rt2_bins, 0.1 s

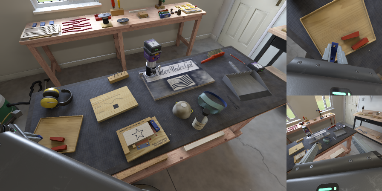R 209 -483 500, 94 19 -29, 22 -97 7, 110. L 186 586 60, 33 -9 -94, -26 -96 0, 19. Base. Head 20 50. Camera 122 27 670, 60 22 -77, 34 -94 0

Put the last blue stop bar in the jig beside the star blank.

0 128 128 128 128 128 128 0 132 128 131 129 130 128 254 128 128 128 128 128
